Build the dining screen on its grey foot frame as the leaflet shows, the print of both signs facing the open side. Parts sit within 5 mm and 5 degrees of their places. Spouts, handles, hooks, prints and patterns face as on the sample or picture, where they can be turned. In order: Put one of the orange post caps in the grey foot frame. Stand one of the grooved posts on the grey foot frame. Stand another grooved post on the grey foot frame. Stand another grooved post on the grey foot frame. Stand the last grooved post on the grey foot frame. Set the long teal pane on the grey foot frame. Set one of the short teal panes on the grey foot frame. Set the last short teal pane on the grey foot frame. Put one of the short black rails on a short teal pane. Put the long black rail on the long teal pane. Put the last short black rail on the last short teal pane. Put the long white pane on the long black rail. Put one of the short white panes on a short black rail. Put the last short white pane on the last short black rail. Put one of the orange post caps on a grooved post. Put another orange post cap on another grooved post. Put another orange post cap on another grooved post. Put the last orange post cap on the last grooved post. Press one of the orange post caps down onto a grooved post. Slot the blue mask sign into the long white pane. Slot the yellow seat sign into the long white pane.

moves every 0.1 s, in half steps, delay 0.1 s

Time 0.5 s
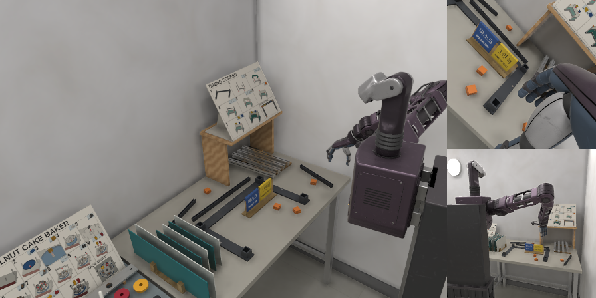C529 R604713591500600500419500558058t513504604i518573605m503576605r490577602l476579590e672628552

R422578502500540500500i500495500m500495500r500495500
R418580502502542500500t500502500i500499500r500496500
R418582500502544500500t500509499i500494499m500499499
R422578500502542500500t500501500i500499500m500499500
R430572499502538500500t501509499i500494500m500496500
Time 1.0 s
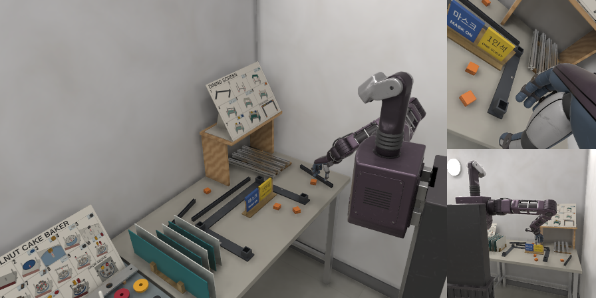C529 R586732591500600500442500582039t513515604i518566605m503568605r490567602l477568592e659649568

R444558498502530500500t500497500i500501500m500499500
R460542499500522500500i500501500m500499500
R478524498500512500500
hold
R500500496500502500500
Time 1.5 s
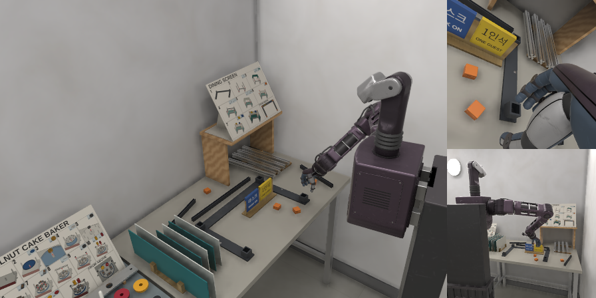C529 R575743592500600500459500591040t513514604i518566605m503566605r490567602l477568592e637656579

hold
hold
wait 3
R498498496
hold
hold
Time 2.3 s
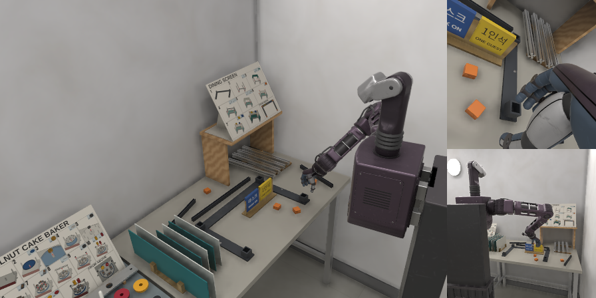C529 R575743591500600500460500592040t513513604i518566605m503566605r490567602l477568592e636656579

hold
B501500501
B506498504
B516494511
B528489518
B539486526
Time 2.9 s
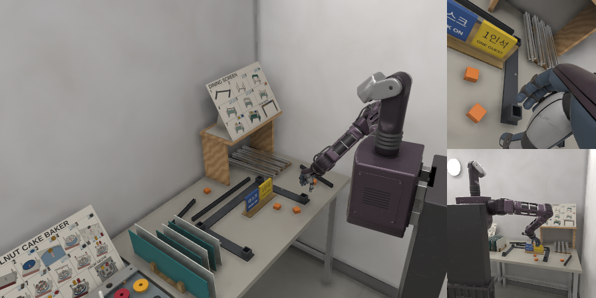C529 R572743592500600500459500591040t513513604i518566605m503566605r490567602l477568592e633656581

B547483531
B555481536
B559479539
B564478543
R498500498 B565478544
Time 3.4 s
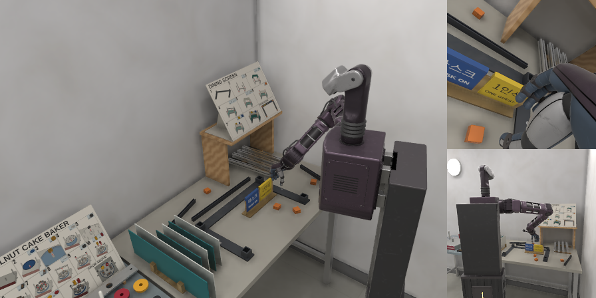C529 R539743608500600500449500586040t513513604i518566605m503566605r490567602l477568592e601656604

B565478543
B560479540
B557480538
B548483532
B540486527
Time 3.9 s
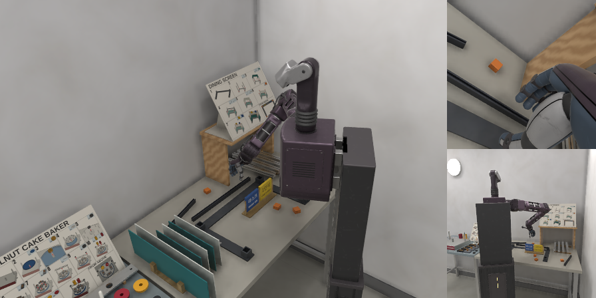C529 R494744623501600500436500577040t513513604i518566605m503566605r490567602l477568592e557656627

B530489521
B520493513
B509497506
hold
hold
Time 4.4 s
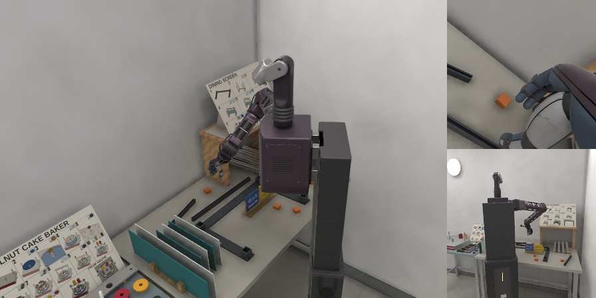C529 R474744626501600500431500573040t513513604i518566605m503566605r490567602l477568592e536656635

hold
hold
hold
hold
hold
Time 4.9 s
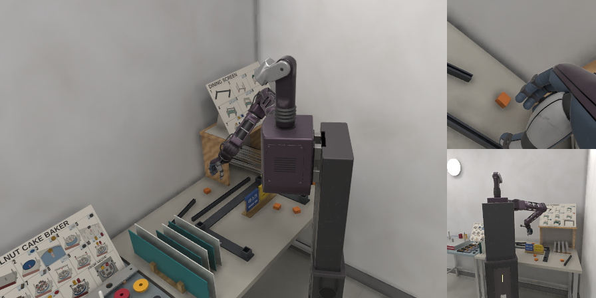C529 R475743626500600500431500573040t513513604i518566605m503566605r490567602l477568592e537656635

hold
R494508506
R487522517
R475542534
R464558549
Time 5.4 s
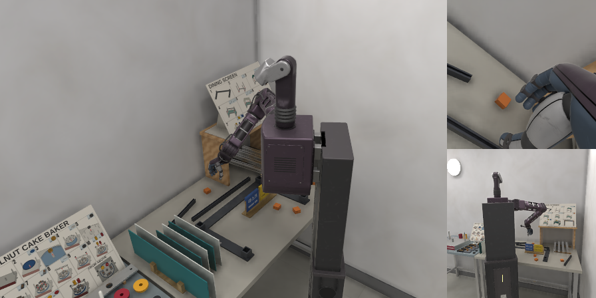C529 R474745627500600500431500573040t513513604i518566605m503566605r490567602l477568592e535657635

R457572561
R455578566
R455578566
R458570559e435550469
R469552542502500502500
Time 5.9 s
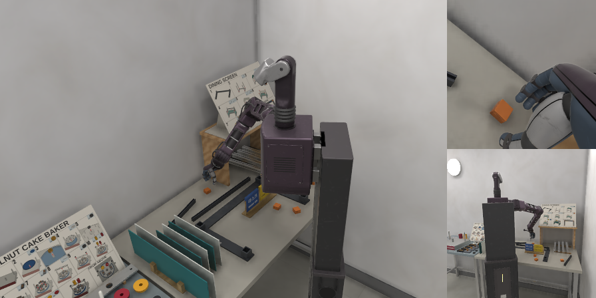C529 R464763642501600499431501573040t513513604i518566605m503566605r490567602l477568592e522666631

R480532528
R491516513
hold
hold
hold
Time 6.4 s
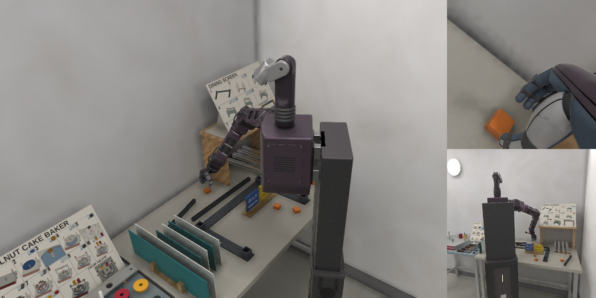C529 R459771649500600500431500573040t513513604i518566605m503566605r490567602l477568592e515672627

R500504498500504500500
R500508498500506500500
R498518498500512500500
R496526500500514500500
R498534500500512500500
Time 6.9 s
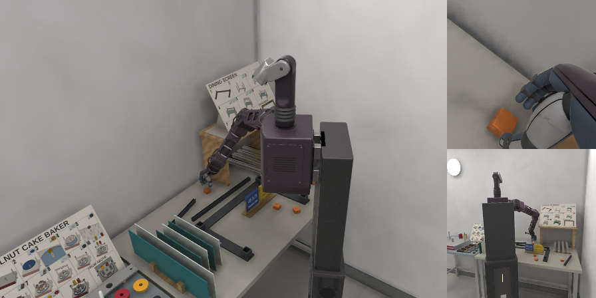C529 R459773649500600500435500576040t513513604i518566605m503566605r490567602l477568592e514674626

R500534498
R500528498
R500520498
hold
hold
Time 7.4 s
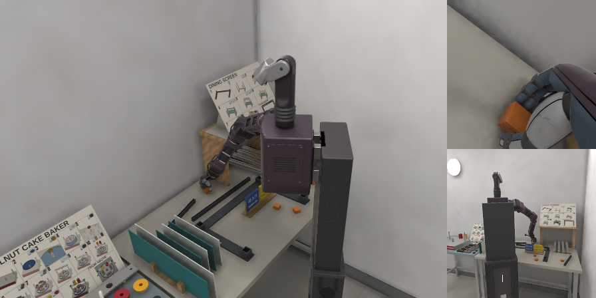C529 R459780649500600500438500579040t513513604i518566605m503566605r490567602l477568592e511681621

hold
Rt500505500i500495500m500495500r500495500l500495500
hold
Ri500495500m500495500r500495500
Rt500503500i500495500m500495500r500494500l500495500
Rt500503500i500495500m500495500r500494500
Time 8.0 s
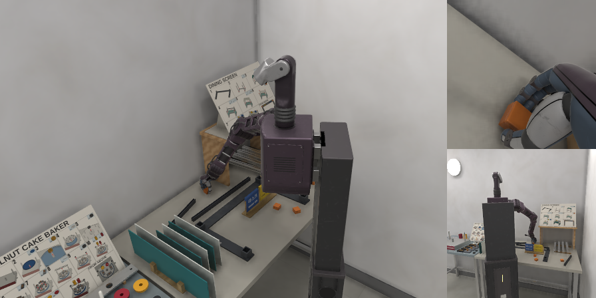C529 R459781649500600500438500579030t513518604i518561605m503561605r490561602l477564592e510681621

Rt500503500i500495500m500495500r500494500l500495500
Rt500499500i500499500m500499500r500495500l500494500
Rt500505499i500498499
Rt501512498i500496499m500498499
Rt501516496i500494498m500497498
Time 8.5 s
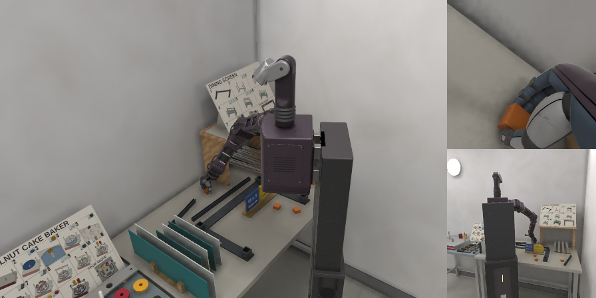C529 R459780649500600500438500579026t513518604i518557605m503558605r490554603l477555592e510681621

Rt501514497
Rt501514497i500491498m500494499r500497499l500498500
Rt501513497m500494499r500498500
hold
Ri499491498
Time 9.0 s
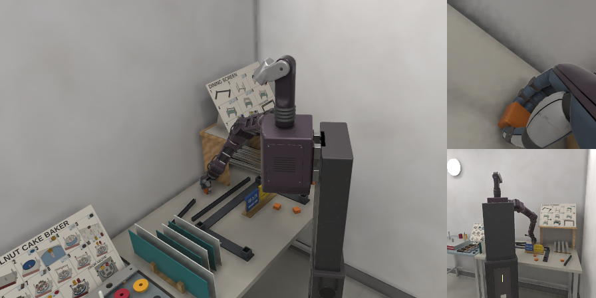C529 R459780649500600500438500579024t513521604i518557605m503558606r489552602l477553592e510681621

hold
R502496498
R502488498
R500476498502502500500
R500462498
R502460498
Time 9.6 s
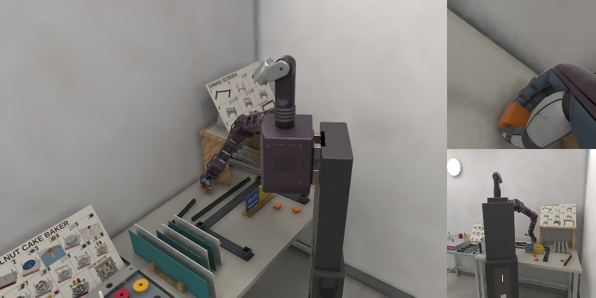C529 R459778649500600500439500579024t513521604i518557605m503558606r489552603l477553592e511680622

R502466498e507470517
R502478498e503480510
Re500490504
hold
hold
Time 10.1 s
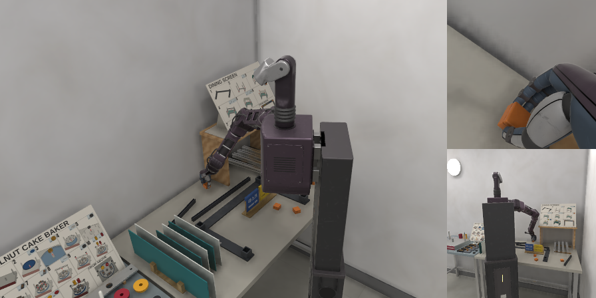C529 R459772649500600501439500579024t513521604i518557605m503558606r489552603l477553592e513674626

R500488498
R500474498
R502454498
R502442498
R502446498
R502460498
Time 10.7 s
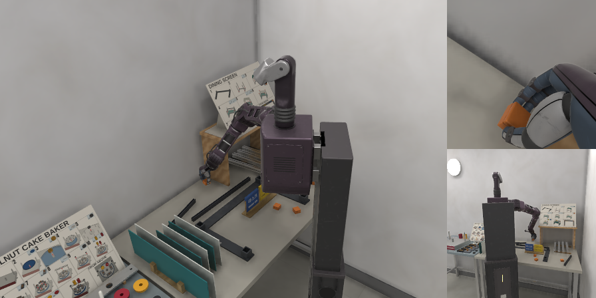C529 R459764649500600501439500579024t513521604i518557605m503558606r489552603l477553592e516668629

R502480498
hold
hold
Rt500513497 B499501500
B493504500
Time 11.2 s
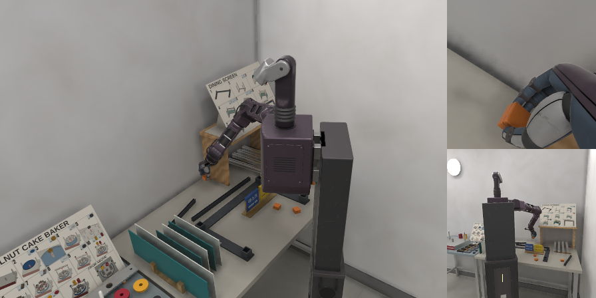C529 R459759649500600501439500579024t513521604i518557605m503558606r489552603l477553592e518665630

B482511500
B469519500
B458526499
B451531499
R504496496 B447533499
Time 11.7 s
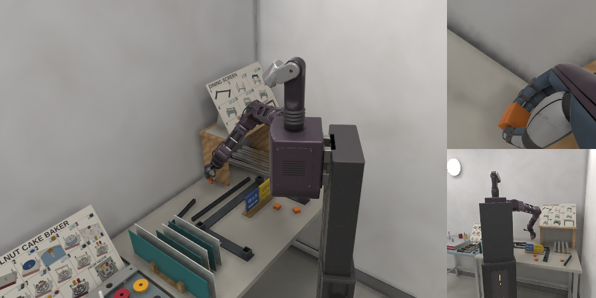C529 R468760640500600500439500579024t512520604i517557605m503557606r489552603l477553592e529665621

B449531500
B455527500
B465522499
R496502500500500500500 B476515499
B489507500
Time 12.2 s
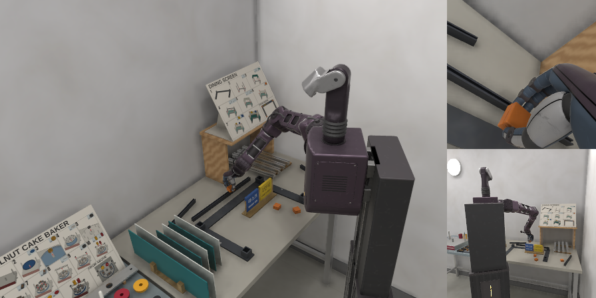C529 R491759620500600501439499579024t512520604i517557605m503557606r489552603l477553592e549665601

hold
R494504502
hold
hold
hold
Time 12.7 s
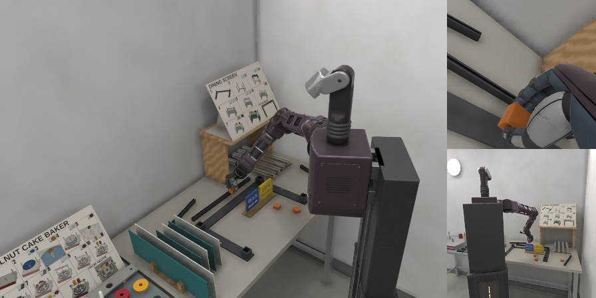C529 R492760619500600500439500579024t512520604i517557605m503557606r489552603l477553592e552665599

hold
hold
hold
R507490491
R517476483500498500500
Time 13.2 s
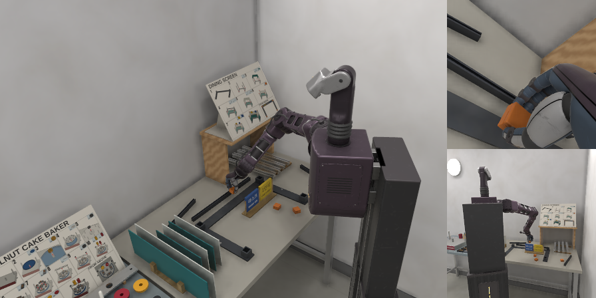C529 R492759618500600501439499579024t512520604i517557605m503557606r489552603l477553592e552665599

R534456469500494500500
R549442456500492500500
R566440443500490500500
R577448432500490500500
R587466425500490498500
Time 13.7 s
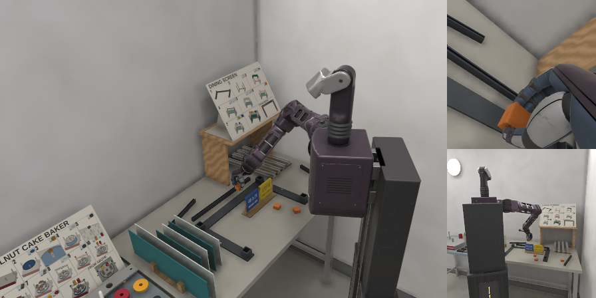C529 R501749610500600501436499576024t512520604i517557605m503557606r489552603l477553592e564659603

R588488421500490498500
R584520423498490498500
R579548428498490500500
R570572439498488500500
R562586445500488500500
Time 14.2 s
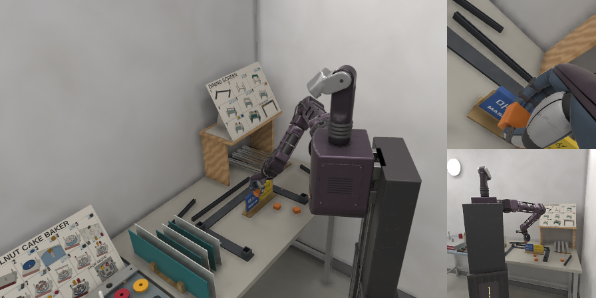C529 R521749593500600501429499571024t512520604i517557605m503557606r489552603l477553592e576657604

R551590454500490498500
R539584463500492498500
R528564474500494500500
R517542483500496500500
R507520491i500492498m501494498
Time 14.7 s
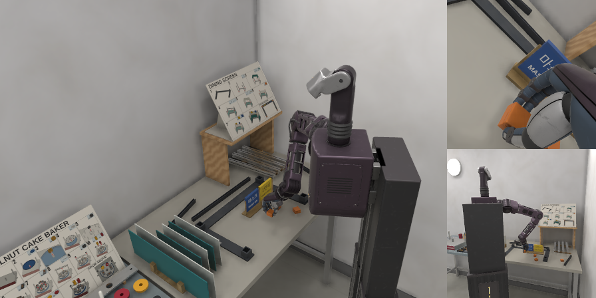C529 R533769582500600501424500565024t512520604i517557605m503557606r489552603l477553592e569670601

R502506496
R500500498
hold
hold
R500508498
R500520498
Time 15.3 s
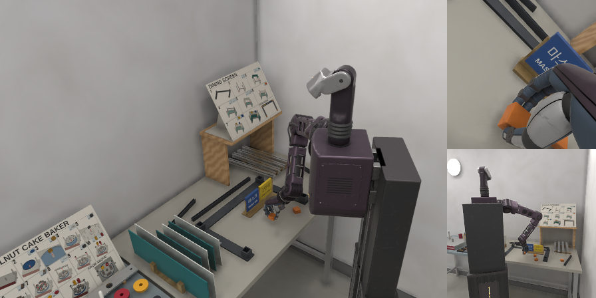C529 R534772581500600500423500564024t512520604i518557605m504557606r489552603l477553592e568672600

R502532500
R502536500
R500528500t502514497
R500520498e506518494
R500512498e512512495
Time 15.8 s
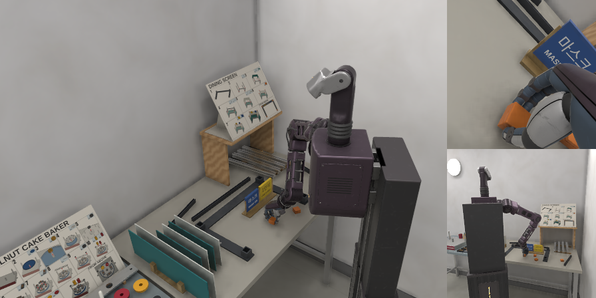C529 R534779581500600500423500564024t512520604i518557605m504557606r489552603l477553592e566677598

R502510498e510510497
hold
hold
hold
Rt501511498i499494499m500496499
Rt500504499i500498499m500498499
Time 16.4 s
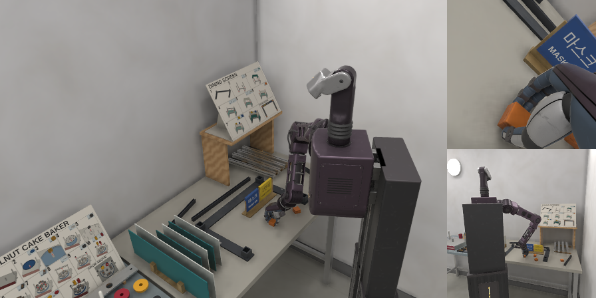C529 R534781581500600500423500564026t513520605i518558605m504558605r489552603l477553592e567679597

Rt500499500i500501500m500501500r500501500l500501500
Rt500497500i500503500m500503500r500504500l500504500
Rt500495500i500505500m500505500r500506500l500506500
Rt500492500i500508500m500508500r500514500l500511500
Rt500495500i500506500m500506500l500511500
Ri500503500
Rl500504500
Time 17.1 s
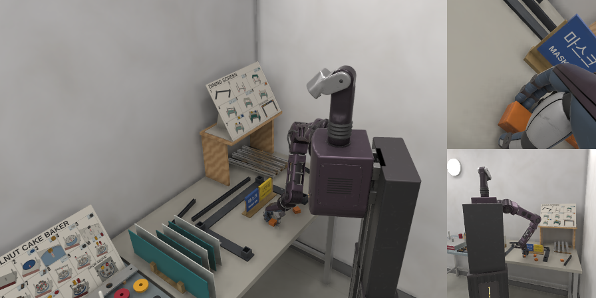C529 R534781581500600500423500564041t513512605i518566605m504566605r489565603l477566592e567679597

hold
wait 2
R500488498
R498472498
R496448500500500502500
R492426503500502506500
